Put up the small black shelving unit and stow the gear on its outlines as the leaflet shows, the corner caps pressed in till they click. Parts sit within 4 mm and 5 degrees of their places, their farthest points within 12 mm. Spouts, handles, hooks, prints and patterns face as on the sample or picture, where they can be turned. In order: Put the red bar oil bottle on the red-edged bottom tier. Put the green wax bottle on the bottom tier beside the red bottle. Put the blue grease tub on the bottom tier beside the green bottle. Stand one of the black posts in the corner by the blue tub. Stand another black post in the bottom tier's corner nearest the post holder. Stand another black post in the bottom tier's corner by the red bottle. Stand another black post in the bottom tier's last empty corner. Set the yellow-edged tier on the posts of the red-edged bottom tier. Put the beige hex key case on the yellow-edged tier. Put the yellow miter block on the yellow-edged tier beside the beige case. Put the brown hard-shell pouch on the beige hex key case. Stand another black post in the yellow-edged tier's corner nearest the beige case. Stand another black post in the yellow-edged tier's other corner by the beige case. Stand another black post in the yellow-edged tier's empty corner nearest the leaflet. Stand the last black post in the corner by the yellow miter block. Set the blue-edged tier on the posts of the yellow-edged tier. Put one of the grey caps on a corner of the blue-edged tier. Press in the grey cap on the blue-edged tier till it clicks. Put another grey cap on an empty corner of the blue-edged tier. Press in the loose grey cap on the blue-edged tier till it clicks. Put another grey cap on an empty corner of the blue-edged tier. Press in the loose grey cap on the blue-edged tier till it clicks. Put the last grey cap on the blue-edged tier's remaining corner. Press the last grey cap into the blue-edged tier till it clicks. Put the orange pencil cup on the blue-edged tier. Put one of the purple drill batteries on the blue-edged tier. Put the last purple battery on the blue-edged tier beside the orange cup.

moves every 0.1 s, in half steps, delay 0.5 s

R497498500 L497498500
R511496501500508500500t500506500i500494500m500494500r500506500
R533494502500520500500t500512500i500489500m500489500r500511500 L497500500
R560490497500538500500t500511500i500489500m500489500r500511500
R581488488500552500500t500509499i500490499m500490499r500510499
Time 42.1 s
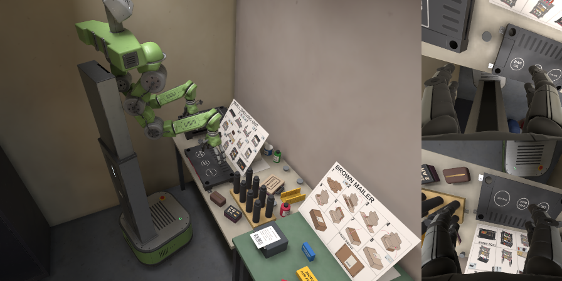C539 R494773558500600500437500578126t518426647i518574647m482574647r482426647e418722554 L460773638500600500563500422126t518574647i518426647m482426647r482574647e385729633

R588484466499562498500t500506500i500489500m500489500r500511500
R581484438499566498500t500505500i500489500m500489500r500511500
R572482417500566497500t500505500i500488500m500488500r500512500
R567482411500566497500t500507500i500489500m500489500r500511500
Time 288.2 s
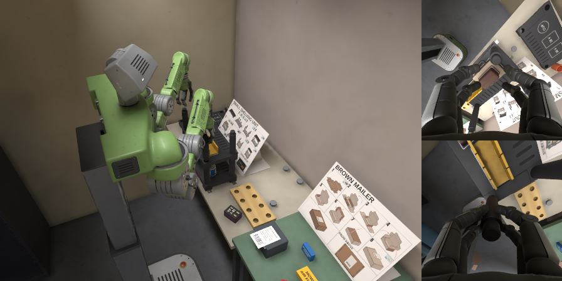C539 R484738547499600499599501488010t519487646i518513646m482516646r482484646e471687472 L454720617500600500541500591040t519528647i518472646m482472647r482528647e434683547

Re502508509
hold
hold
hold
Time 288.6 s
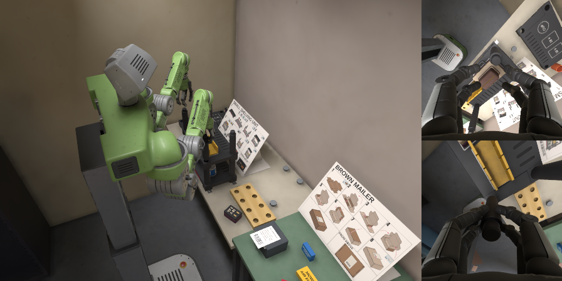C539 R484738547499600500599501488010t519487646i518513646m482516646r482484646e471688472 L453720618500600500541500591040t519528647i518472646m482472647r482528647e434683547

R498498494i501490496m501487495r501512495
Re501510507
hold
Rt499505498i501494498m501491497r501508497
Ri501494498m501491497r501508497
R499500496i501494498m501491497r501508497
R499506496i501494498m501491497r501508497
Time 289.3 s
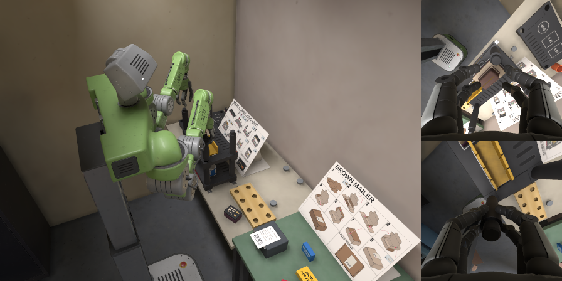C539 R483738547499600499599501488010t519487646i518513646m482516646r482484646e471689472 L453720618500600500541500591040t519528647i518472646m482472647r482528647e434683547

R500512497
R500514497
R499514496
R499514496
R499514496i501493498m501490497r501509497
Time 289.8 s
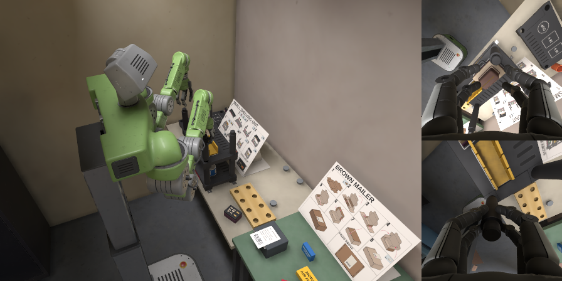C539 R483738547499600500599501488010t519487646i518514646m482516646r482484646e471690472 L453720618500600500541500591040t519528647i518472646m482472647r482528647e434683547

R499514496t499506498i501492497m501489496r501510496
Rt499507497i501490496m501488496r501511496
Ri501490496m501487495r501511496
Ri501490496m501488495r501511496
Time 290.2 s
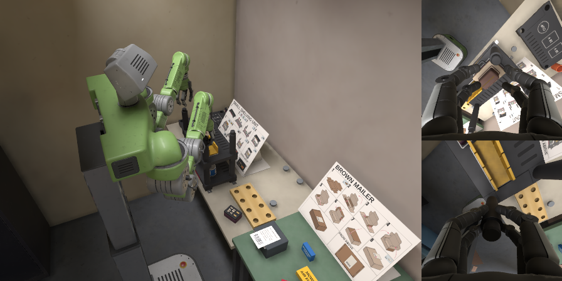C539 R484741547499600500599501488010t519487646i518514646m482516646r482484646e471691472 L454720618500600500541500591040t519528647i518472646m482472647r482528647e434683547

R499508493t499503499i501495498m501494498r501506498
R499502493t500500501i500500501m500500501r500501500
R498500494t500499500i500501500m500501500r500499500
Rt500498500i500502500m500502500r500499500
R499502496i500502500m500502500r500498500
R499502496t500497500i500502500m500502500r500498500
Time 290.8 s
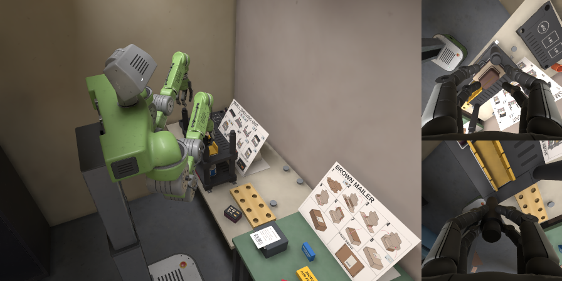C539 R484741547499600500599501488009t519488646i518513645m482515646r482485645e471692472 L453720617500600500541500591040t519528647i518472646m482472647r482528647e434683548

R499512496t499489500i500509500m500509500r500490500
R499528496t499484500i500514500m500510500r500485501
R499544496t499489500i500510500m500507500r500489501
R499552496500500497500t500496500r500497500
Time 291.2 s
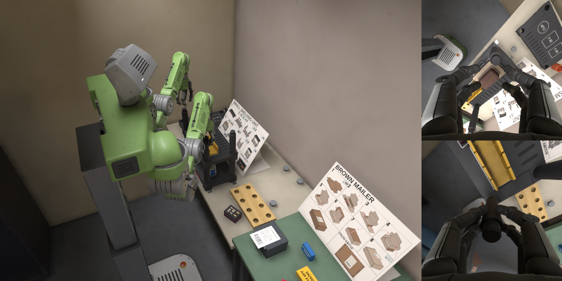C539 R484742547499600500599501488014t519486646i518516646m482518646r482483646e471692472 L454720618500600500541500591040t519528647i518472646m482472647r482528647e434683547

R499548496t500501500r500502500
R499538496
R498530494
R498528494
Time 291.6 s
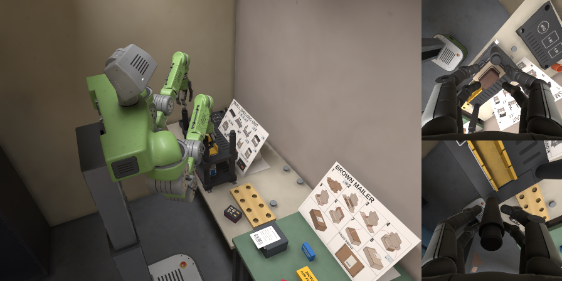C539 R484746547499600499599501488037t519473646i518526646m482526646r482472646e471693471 L453720617500600500541500591040t519528647i518472646m482472647r482528647e434683547

R497544490
R497562484
R498568481
R500556484
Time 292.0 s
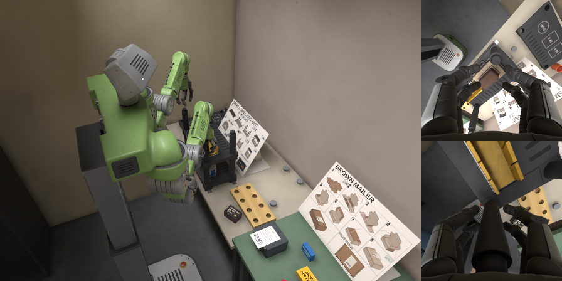C539 R484754547500600500599500488040t519472646i518528646m482528646r482472646e471698471 L453720618500600500541500591040t519528647i518472646m482472647r482528647e434683547

R500536490
R502512496
R502490499
R502472499
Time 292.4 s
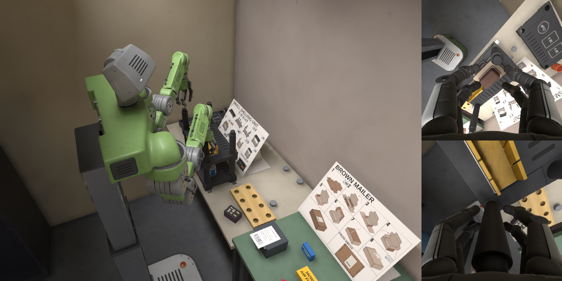C539 R483758546501600501599500488040t519472646i518528646m482528646r482472646e471700470 L453720617500600500541500591040t519528647i518472646m482472647r482528647e434683548

R499462498
R498468494
R496482493
hold
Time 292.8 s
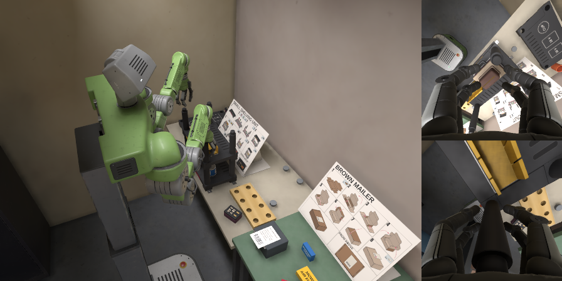C539 R483758546500600500599500488040t519472646i518528646m482528646r482472646e471701470 L453720617500600500541500591040t519528647i518472646m482472647r482528647e434684548

R500496497
hold
hold
hold
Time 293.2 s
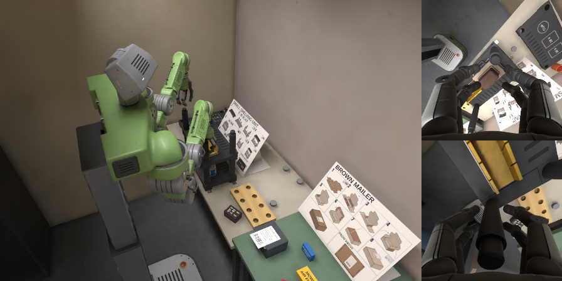C539 R484752547500600500599500488040t519472646i518528646m482528646r482472646e471697470 L454720618500600500541500591040t519528647i518472646m482472647r482528647e434683547

R497476497 L509506480500506500500t500503500i500497500m500497500r500503500
R497448497 L522518464500514500500t500508500i500491500m500492500r500508500
R499416496 L538532445500524500500t500513500i500486500m500486500r500513500
R504398492e503456510 L549540434499530498500t500511500i500488500r500512500e506520476
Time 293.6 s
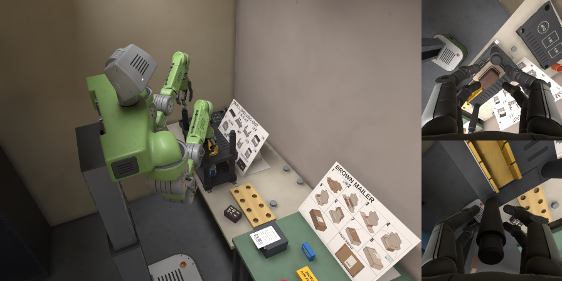C539 R484752546500600499599500488040t519472646i518528646m482528646r482472646e471697471 L453720617500600500541500591040t519528647i518472646m482472647r482528647e434683547

R516390484500502500500e509450505 L557546424499534498500t500507500e510552450
R531398472500504500500e516442494 L558548423502534499500e510564450
R554422453500508500500e525450474 L559554420502536499500e510564450
R576450438498510501500e533472465 L558548423500536500500
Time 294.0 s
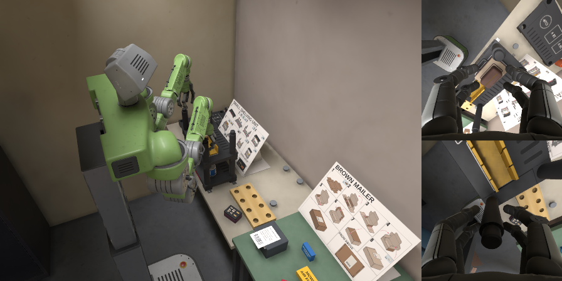C539 R483747547500600500599500488040t519472646i518528646m482528646r482472646e471694471 L456722615500600500545500589046t519532647i518469646m482469647r482531647e434685545

R589478429498512501500 L559550420497536500500
R592492426500514500500 L560550422499536498500
R592500426499514498500 L557548424499534498500
R591500425497514500500 L551544430500532500500
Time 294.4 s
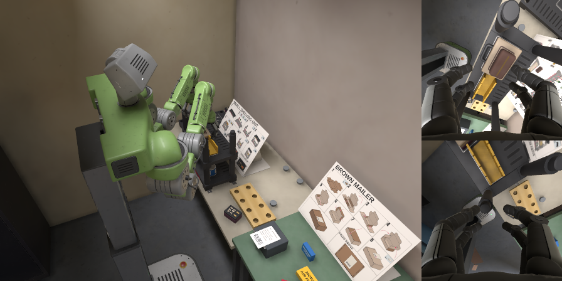C539 R488724543500600500599500486040t519472646i518528646m482528646r482472646e472684470 L468733599500600500567500575069t519543647i518458646m482458647r482543647e436695534

R591498428499512498500 L539538444500524500500
R592500426500512500500 L526530463499518498500
R592500426500514500500 L512522480
R592500426500514500500 L504516492
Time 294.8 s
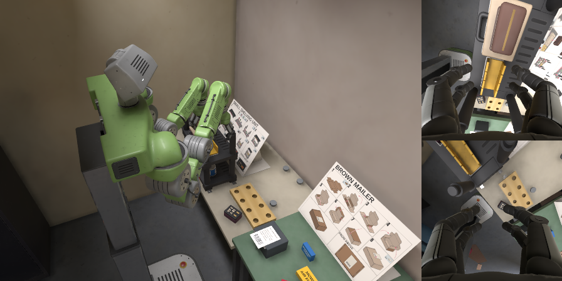C539 R506720529500600501597500477040t519472646i518528646m482528646r482472646e479681461 L480743583500600500584500555069t519543647i518457646m482458647r482543647e437704524

R591498428499512498500 L500508497
R585500430499512498500
R571498441499510498500
R552498457500508500500
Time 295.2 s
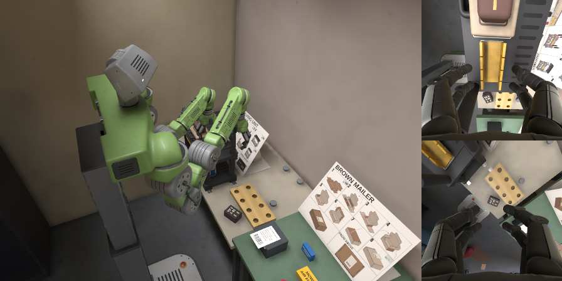C539 R525720514500600501595501469040t519472646i518528646m482528646r482472646e486681452 L488751573500600500591500540069t519543647i518457646m482458647r482543647e438710519

R526498476
hold
hold
hold
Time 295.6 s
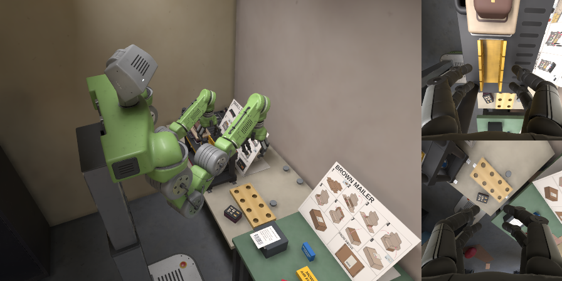C539 R543720500500600500592501460040t519472646i518528646m482528646r482472646e493681446 L488752573501600499591500540069t519543647i518457646m482458647r482543647e438712518

hold
hold
R499500498
hold
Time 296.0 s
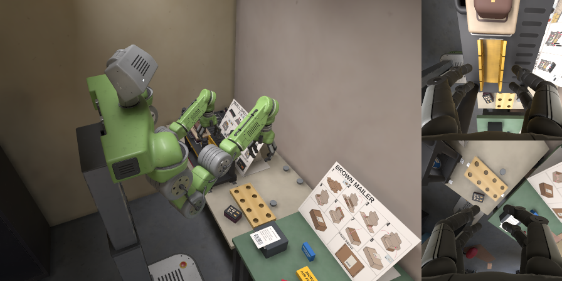C539 R549720496499600500591501458040t519472646i518528646m482528646r482472646e496680444 L488752573501600499591500541069t519543647i518457646m482458647r482543647e438712518

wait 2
L497514497
L497530497503500500500
L497540497
L497540497t500497500i500503500m500503500r500497500
L499540498500502500500t500495500i500505500m500505500r500495500
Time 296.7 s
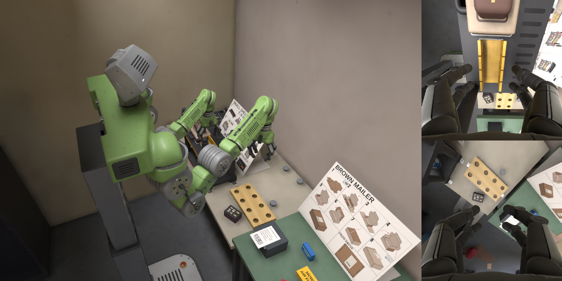C539 R548720496500600500591501458040t519472646i518528646m482528646r482472646e496680444 L488752573501600499591500541069t519543647i518457646m482458647r482543647e438712518

L499534498t500495500i500505500m500505500
L499520498t500495500i500505500m500505500r500495500
Lt500495500i500505500m500505500r500495500
L499498496t500495500i500505500m500505500r500495500
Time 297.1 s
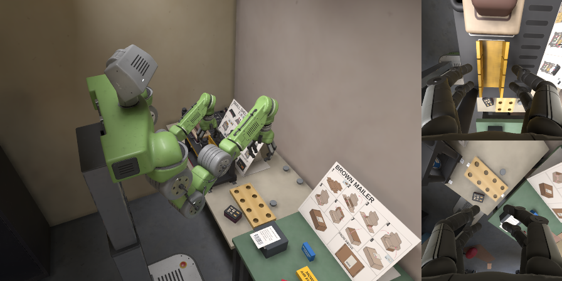C539 R548720496500600500591501458040t519472646i518528646m482528646r482472646e496680444 L488759573500600500591500541069t519543647i518458646m482458647r482543647e437715518

Lt500495500i500505500m500505500r500495500
Lt500499500i500501500m500502500r500498500
Lt500494498i500509498m500509498r500491498
Lt500488497i500517496m500517496r500483496
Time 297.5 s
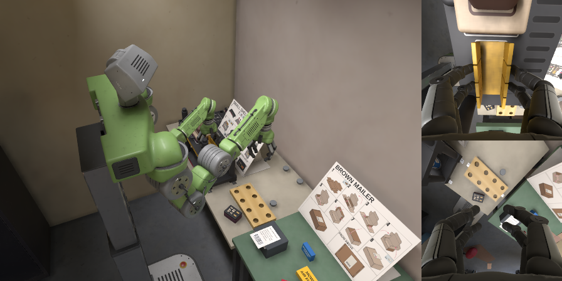C539 R548720496500600500591501458040t519472646i518528646m482528646r482472646e496680444 L488765573500600500592500540057t519537647i518463646m482463647r482537647e437719517

Lt500485497i500522495m500522495r500479495
L499490498t500486497
L499484498
Lm500520495
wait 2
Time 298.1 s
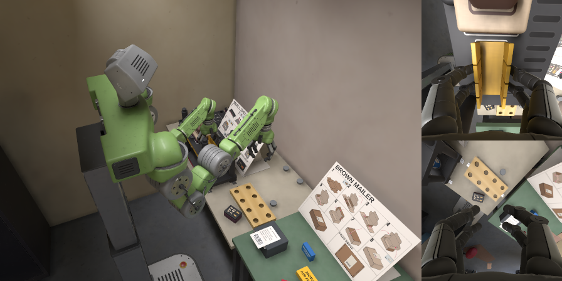C539 R548720496500600500591501458040t519472646i518528646m482528646r482472646e496680444 L488765573500600500592500540051t519533646i518466646m482466646r482534646e436719517

L496500495
L493504495498502501500
L495506497
L496506498t500489498i500515497m500515497r500485497
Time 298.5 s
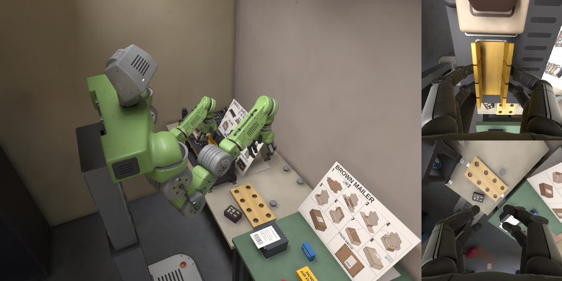C539 R548720496500600500591500458040t519472646i518528646m482528646r482472646e496680444 L488763573500600500592500540051t519533646i518467646m482467646r482534646e437719517

L499504498t500496499i500505499m500505499r500495499
Lt500501500i500499500m500499500r500501500
Lt500501500i500499500m500499500r500501500
Lt500502500i500499500m500499500r500502500
Lt500502500i500498500m500498500r500502500
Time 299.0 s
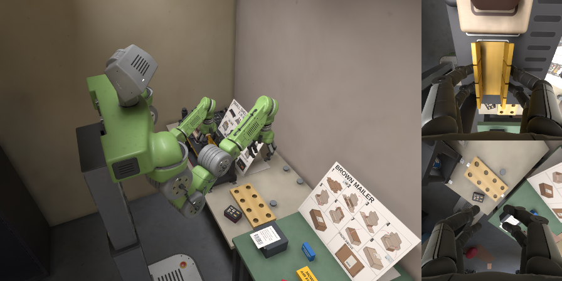C539 R548720496500600500591501458040t519472646i518528646m482528646r482472646e496680444 L487764572500600499592501539051t519533646i518467646m482467646r482534646e436719517

Lt500506500i500495500m500494500r500506500
Li500495500
hold
hold
hold
